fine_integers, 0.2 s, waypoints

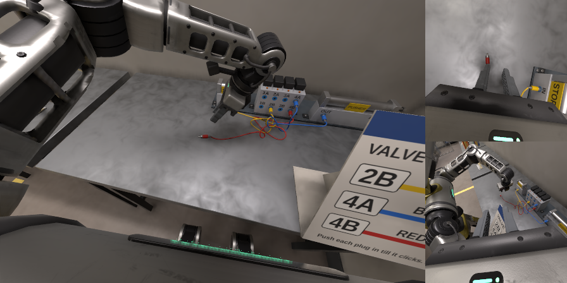R 255 -335 402, 30 83 -47, 94 -34 0, 28. L 447 47 97, 4 49 -87, 100 -7 0, 28. Base. Head 8 53. Camera 113 10 405, 59 8 -80, 14 -99 0
25508,-33509,40186,-18636,-13082,-11264,2812,44719,4745,9677,-20116,-18690,-5246,2755,0,0,0,1417,9306

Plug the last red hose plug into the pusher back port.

25547,-33485,40204,-18637,-13083,-11264,2812,43298,4207,7760,-19495,-18940,-5406,2755,-2,-2,-3,1415,9300
